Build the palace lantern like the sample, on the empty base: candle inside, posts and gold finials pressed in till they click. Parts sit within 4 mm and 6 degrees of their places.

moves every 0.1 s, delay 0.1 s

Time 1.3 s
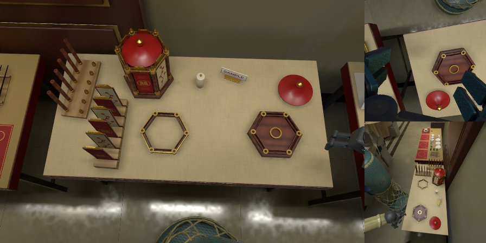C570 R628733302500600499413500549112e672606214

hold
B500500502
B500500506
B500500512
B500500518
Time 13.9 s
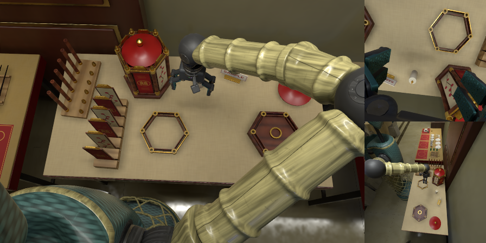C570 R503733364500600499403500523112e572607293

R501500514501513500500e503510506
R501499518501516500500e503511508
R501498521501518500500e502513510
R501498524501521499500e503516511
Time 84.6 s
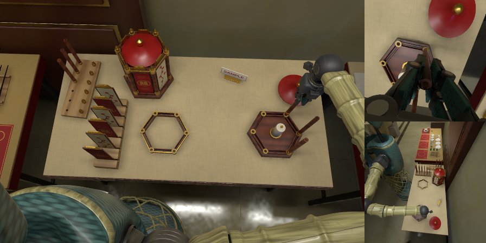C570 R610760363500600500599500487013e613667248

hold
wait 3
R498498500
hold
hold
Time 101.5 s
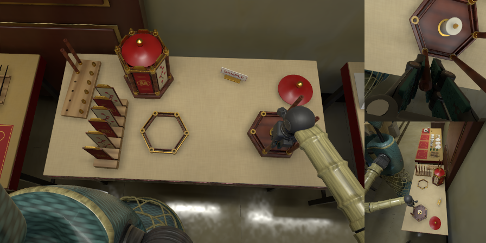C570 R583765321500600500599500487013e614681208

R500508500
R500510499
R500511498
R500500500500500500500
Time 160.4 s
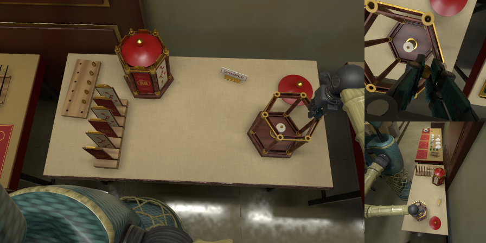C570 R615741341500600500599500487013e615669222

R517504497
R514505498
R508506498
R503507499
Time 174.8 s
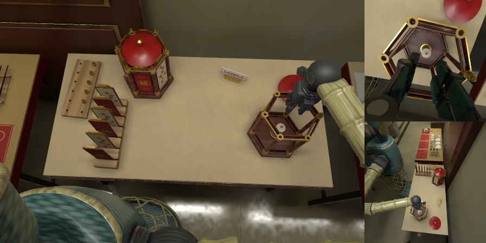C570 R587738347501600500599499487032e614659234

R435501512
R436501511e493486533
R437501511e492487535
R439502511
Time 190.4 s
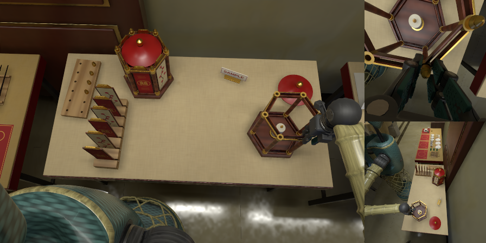C570 R608749320500600500599500487014e612689200

hold
hold
R498501500
R499503500
R499505500
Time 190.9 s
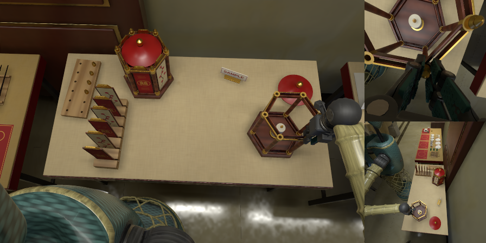C570 R608749320500600500599500487013e612689200

R499507500
R499509500
R499511499
R499513499499500500500
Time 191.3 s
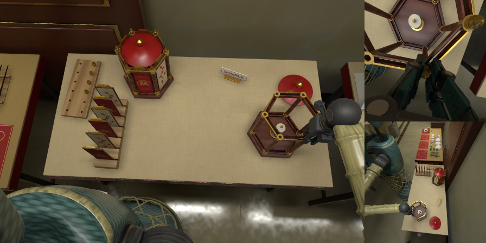C570 R608749320500600501599500487013e612689200

R499515500
R500501501500500500500
R500501500
hold
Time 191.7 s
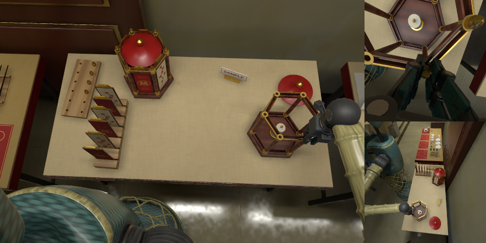C570 R608749320500600500599500487013e612689200

hold
hold
hold
R499501500
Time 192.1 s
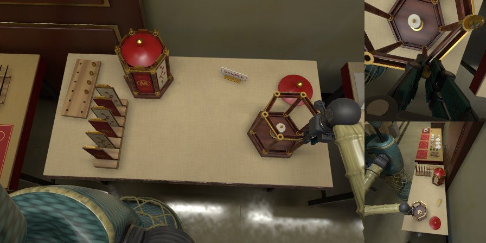C570 R608749320500600500599500487013e612689200

R499503499
R499506499
R499508500
R499510500
R499513499
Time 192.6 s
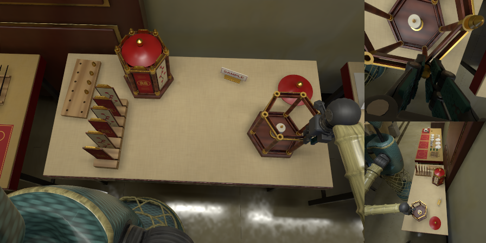C570 R608749320501600500599499487013e612689200

R499515499
R499518499499500501500
R499520499
R499520499
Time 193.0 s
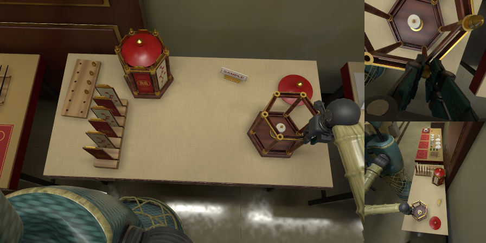C570 R608749320501600501599499486014e612688200

R501501502500500500500
hold
hold
hold
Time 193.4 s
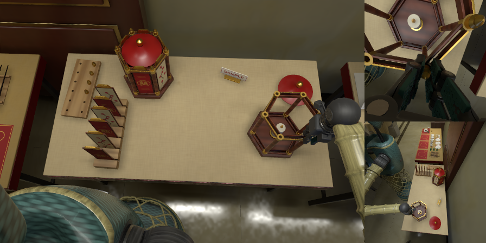C570 R608749320500600500599500486013e612689201

hold
hold
R499500501500500500500
hold
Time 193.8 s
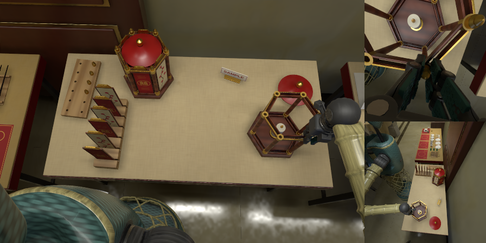C570 R608749320500600500599500486013e612688201

hold
hold
R499499500
hold
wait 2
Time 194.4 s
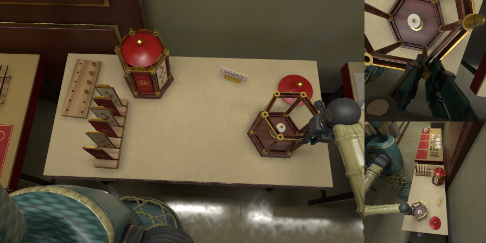C570 R608749320500600500599500486013e612689200

R499500501500500500519
hold
hold
hold
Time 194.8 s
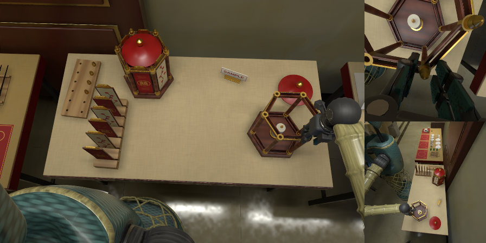C570 R608749321500600500599500486032e612688201

R499500500
R499493500
R499483500501500499500
R491478503
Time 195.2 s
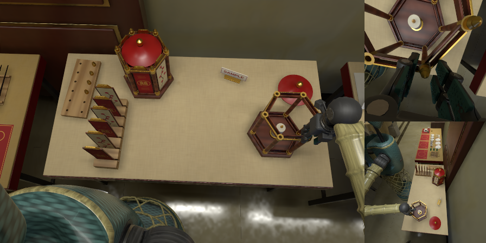C570 R608745321501600501599499486032e612689200

R477478507
R461482514
R447489518
R440495521
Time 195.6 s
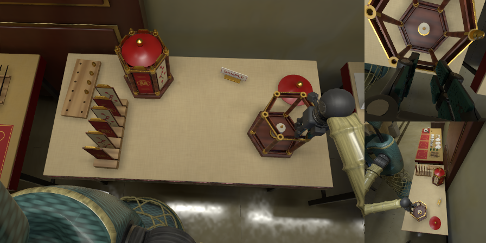C570 R594739326501600501599499486032e614681207

R437497521
R436498521
R436499521
R437500521
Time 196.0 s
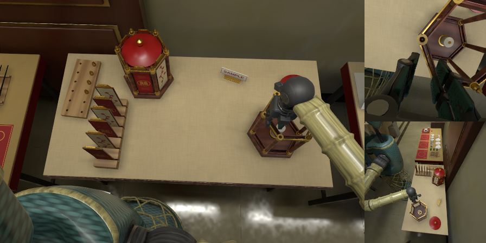C570 R565738335502600500599498486032e615662226

R439501521
R439501520
R442502520e486472554
R443502520
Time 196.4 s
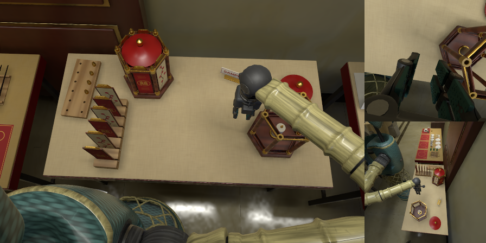C570 R541738343503600500599497486032e609646251

R442502520500500502500
R439500521
R437500521
R438500521e468484558
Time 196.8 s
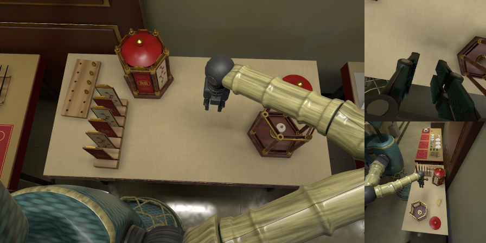C570 R516739351502600500599498486032e597634277

R439500521e465488557
R440501521
R439501521
R439500521
